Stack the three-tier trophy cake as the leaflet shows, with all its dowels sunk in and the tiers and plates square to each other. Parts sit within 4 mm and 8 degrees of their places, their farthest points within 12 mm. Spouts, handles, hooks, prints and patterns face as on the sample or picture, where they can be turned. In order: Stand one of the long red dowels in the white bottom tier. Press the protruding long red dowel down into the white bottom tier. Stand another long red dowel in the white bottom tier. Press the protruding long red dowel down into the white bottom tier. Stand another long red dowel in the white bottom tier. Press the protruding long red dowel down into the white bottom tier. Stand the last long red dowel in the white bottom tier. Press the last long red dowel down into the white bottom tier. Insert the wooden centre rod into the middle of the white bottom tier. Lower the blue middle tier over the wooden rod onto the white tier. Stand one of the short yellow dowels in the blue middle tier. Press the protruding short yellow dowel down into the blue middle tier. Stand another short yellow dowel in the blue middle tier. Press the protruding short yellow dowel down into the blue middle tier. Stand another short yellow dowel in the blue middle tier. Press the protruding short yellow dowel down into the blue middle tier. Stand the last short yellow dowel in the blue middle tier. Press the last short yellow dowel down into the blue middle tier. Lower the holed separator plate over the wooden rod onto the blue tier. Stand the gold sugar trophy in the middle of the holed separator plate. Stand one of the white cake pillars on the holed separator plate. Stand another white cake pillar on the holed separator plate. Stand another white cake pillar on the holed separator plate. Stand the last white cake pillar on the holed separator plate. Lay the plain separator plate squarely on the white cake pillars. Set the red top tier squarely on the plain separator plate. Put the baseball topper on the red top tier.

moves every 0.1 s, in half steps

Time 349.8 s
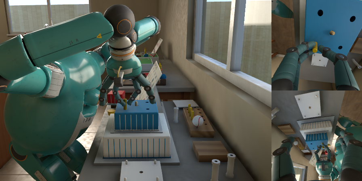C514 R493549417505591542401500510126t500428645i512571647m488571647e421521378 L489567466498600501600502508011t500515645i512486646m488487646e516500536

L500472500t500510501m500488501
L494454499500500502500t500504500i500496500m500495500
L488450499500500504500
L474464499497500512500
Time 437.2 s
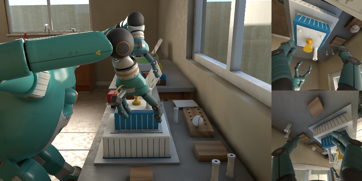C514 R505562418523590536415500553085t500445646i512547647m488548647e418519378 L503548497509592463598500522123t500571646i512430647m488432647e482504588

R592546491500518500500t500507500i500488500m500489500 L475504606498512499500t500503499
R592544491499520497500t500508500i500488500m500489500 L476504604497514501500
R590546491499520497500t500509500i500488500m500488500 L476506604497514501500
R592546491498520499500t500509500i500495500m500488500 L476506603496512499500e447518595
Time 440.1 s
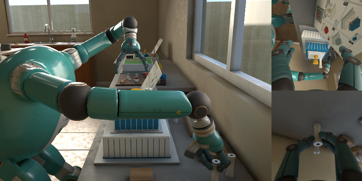C514 R558600413535590525443500582012t500486646i512513647m488516647e463543394 L494550535504591458600499507126t500573645i512429646m488429646e463513628

Rt500506497i500497498m500497498
Rt500509496i500496497m500496498
R500498500m500495498
R500486500i500495498m500494498
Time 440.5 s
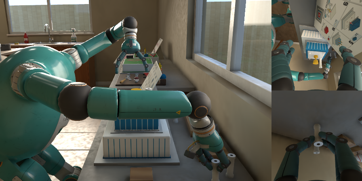C514 R558600413535590525443499582010t500487645i512513646m488516646e463543394 L494550535504591458600499507126t500573645i512429646m488429646e463513628

R500468500t500505499m500495499e498482499
R491444505t500504499i500496499m500496499e490466494
R480424512500496500500 L500500500
R461420523498490499500
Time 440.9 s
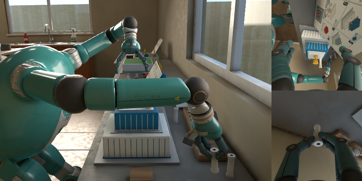C514 R556589414535590525442500581009t500487645i512512646m488516646e461537393 L494549535504591458600499507126t500573645i512429646m488429646e463513628

R444426533497484501500
R435430539499482504500
R432432542499482504500t500506498m500495499
R431434543499482502500m500495498
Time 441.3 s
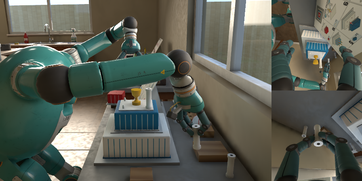C514 R543573422531591528432501573009t500487645i512512646m488516646e453530388 L494550535503591458600499507126t500573645i512429646m488429646e463513628

R431434543499482502500t500507497i500496499m500494498
R431436543499482504500
R430436545499482504500
R429440547499482502500e474474494
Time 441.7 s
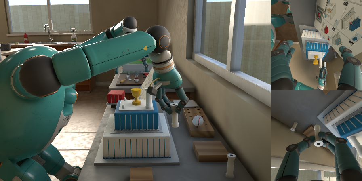C514 R527559432526592530423501564009t500488645i512512646m488516646e446525385 L494550535503591458600499507126t500573645i512429646m488429646e463513628

R428446551499482502500e476476495
R428452557499482504500t500505498m500495498e484480498
R428460562499480504500m500494498
R426470565499480502500t500506497
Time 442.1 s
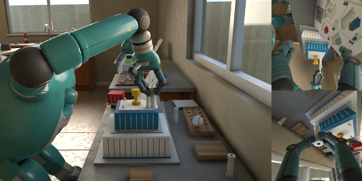C514 R511548444521593532415501552009t500488645i512512646m488516646e442520384 L494550535504591458600499507126t500573645i512429646m488429646e463513628

R427476570499482502500t500506498
R428486572499482502500 L500500500
R428494577499482502500t500505498i500497499m500495498
R430498578497482501500
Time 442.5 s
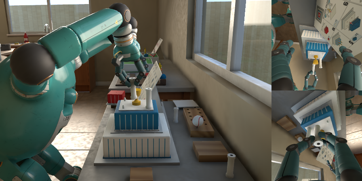C514 R495545460516593533409501540009t500488645i512512646m488516646e443518386 L494550535504591458600499507126t500573645i512429646m488429646e463513628

R434500579497482503500
R451506586499480504500t500504498i500498499m500496499e551488533
R471512590499478502500
R499518579497480501500
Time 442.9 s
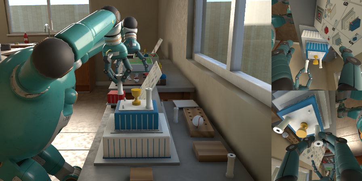C514 R483546479510594533404501526009t500487645i512512646m488516646e454516393 L494550535503591458600499507126t500573645i512429646m488429646e463513628

R522520563499484502500
R529516542500490500500
R521510523500494500500
R509504510
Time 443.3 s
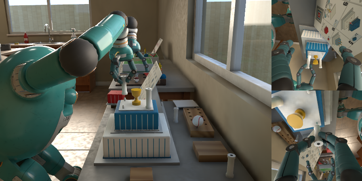C514 R488550489506594532402501518009t500487645i512512646m488516646e465517401 L494550535504591458600499507126t500573645i512429646m488429646e463513628

R504502501
hold
hold
R501502498499500502500
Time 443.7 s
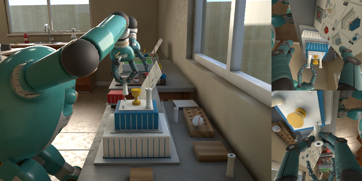C514 R488550489506594532402500518009t500487645i512512646m488516646e465518401 L494550535504591458600499507126t500573645i512429646m488429646e463513628

R500506494496500505500
R500508494495500507500
R500508496498500506500
R500506496
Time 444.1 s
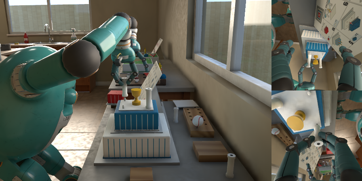C514 R488551488502595530402497517009t500487645i512512646m488516646e466518402 L494550535504591458600499507126t500573645i512429646m488429646e463513628

R501506498
R500510500
R500512500
R500514500
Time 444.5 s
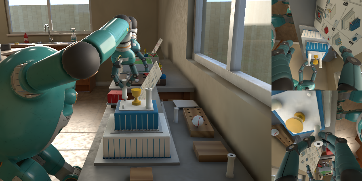C514 R488553488502595530402497518009t500487645i512512646m488516646e466519401 L494550535504591458600499507126t500573645i512429646m488429646e463513628

R500514500
R500514500
R500512500e498498499
hold
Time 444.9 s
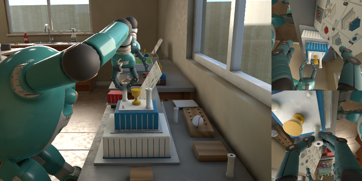C514 R488556488502595530402497518009t500487645i512512646m488516646e465520401 L494550535504591458600499507126t500573645i512429646m488429646e463513628

hold
hold
hold
R500504500t500503499m500496499
R500506500t500501500i500499500m500499500
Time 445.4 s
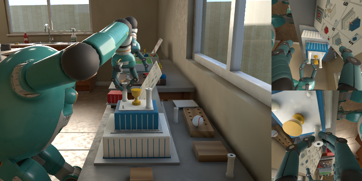C514 R488557488502595530402497518009t500487645i512512646m488516646e465520401 L494550535504591458600499507126t500573645i512429646m488429646e463513628

R500506500t500499500i500501500m500501500
Rt500498500i500503500m500502500
R500492500t500496500i500504500m500504500
R500476500t500495500i500505500m500505500
